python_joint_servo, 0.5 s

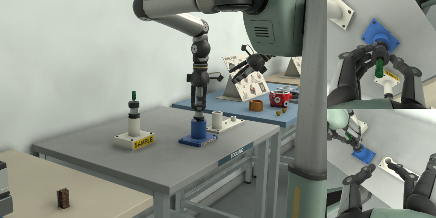R joints 55 71 -76 126 -32 -9 161, 488 -140 1100, 39 63 -67, 85 -53 0, 28, tips 0 -23 144, 23 103 129, 0 22 146, -23 102 130. L joints 85 22 -105 104 -75 -9 140, 456 73 1011, 0 1 -100, -85 52 0, 42, tips 0 28 145, 23 -26 147, 0 -31 147, -23 -25 147. Torso joints 924. Base. Camera -870 998 1369, 85 -48 -22, -50 -87 0
right.servo_j([0.957, 1.233, -1.332, 2.197, -0.556, -0.163, 2.802])
right.gripper.move(0.028)
right.move_thumb(0.000, -0.023, 0.144)
right.move_index(0.023, 0.103, 0.129)
right.move_middle(0.000, 0.022, 0.146)
right.move_ring(-0.023, 0.102, 0.130)
left.servo_j([1.484, 0.387, -1.838, 1.814, -1.302, -0.158, 2.437])
left.gripper.move(0.042)
left.move_thumb(0.000, 0.028, 0.145)
left.move_index(0.023, -0.026, 0.147)
left.move_middle(0.000, -0.031, 0.147)
left.move_ring(-0.023, -0.025, 0.147)
torso.move(0.924)
base.move(0.000, 0.000, 0.000)

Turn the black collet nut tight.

right.servo_j([0.957, 1.233, -1.332, 2.197, -0.556, -0.162, 2.802])
left.servo_j([1.491, 0.391, -1.846, 1.819, -1.291, -0.156, 2.182])
left.gripper.move(0.022)
left.move_thumb(0.000, 0.013, 0.141)
left.move_index(0.023, -0.017, 0.145)
left.move_middle(0.000, -0.018, 0.145)
left.move_ring(-0.023, -0.016, 0.144)
